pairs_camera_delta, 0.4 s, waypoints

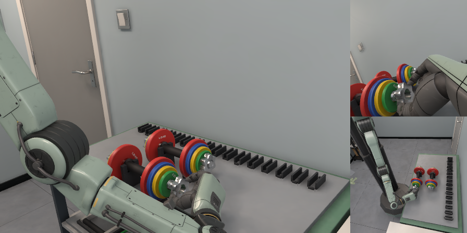R 19 187 881, -49 13 86, 64 -62 46, 27, tips 20 25 149, 20 88 150, 8 54 76, -14 52 67. Base. Camera 554, -8 -94 -33

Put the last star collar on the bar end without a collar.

position x=-5 y=-2 z=+3 rotation rx=+0.0 ry=+0.1 rz=-0.1 grip=-15 thumb thumb_x=+4 thumb_y=+41 thumb_z=-14 index index_x=+7 index_y=-42 index_z=-15 middle middle_x=+0 middle_y=+0 middle_z=+0 ring ring_x=+0 ring_y=+0 ring_z=+0 | base forward=+0 left=+0 turn_left=+0.0
